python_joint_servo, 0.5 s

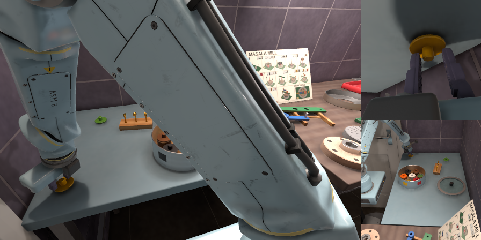R joints -61 33 -13 114 22 18 150, 392 405 31, 21 25 -95, -78 63 0, 28. Torso joints 479. Camera 17 188 402, 81 -24 -53, -28 -96 0
arm.servo_j([-1.057, 0.579, -0.229, 1.990, 0.387, 0.320, 2.620])
arm.gripper.move(0.028)
torso.move(0.479)

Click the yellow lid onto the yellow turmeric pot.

arm.servo_j([-1.061, 0.588, -0.225, 1.994, 0.397, 0.300, 2.625])
